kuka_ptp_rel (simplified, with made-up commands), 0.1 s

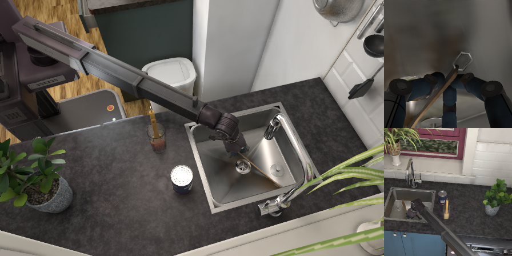R joints 51 237 237 11 -75 -75, 698 -733 736, 31 -8 -95, 89 38 26, 7, tips 0 -13 147, 8 7 146, -7 7 145. Torso joints 489. Camera 317 -1109 1794, 19 46 -87, 93 -37 1

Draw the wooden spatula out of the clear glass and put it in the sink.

GRIP(32.0)
SET_thumb({thumb_x 0.0, thumb_y -5.4, thumb_z 0.1})
SET_index({index_x 5.7, index_y 2.5, index_z 0.2})
SET_middle({middle_x -5.7, middle_y 2.5, middle_z 0.7})
